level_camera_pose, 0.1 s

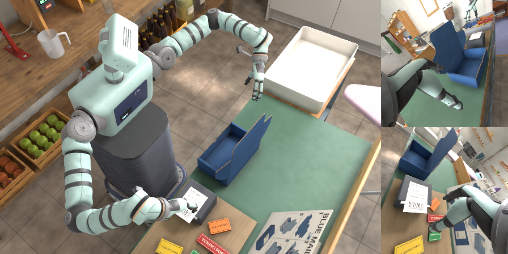R -94 980 357, 1 100 1, 94 -1 33, 71, tips 12 -3 105, 17 79 107, 3 82 105. L 185 981 860, -30 93 -22, -25 14 96, 81, tips 13 10 103, 18 -89 104, 4 -89 105. Base. Camera 1175, -5 82 57, 100 6 0
R477745339501600501594499533071t500500500i500500500m500500500 L546745465470593478475514596081t500500500i500500500m500500500 B500500500

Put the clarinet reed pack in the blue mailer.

R475748337501600501588499548070t500502501i501506499m500499500
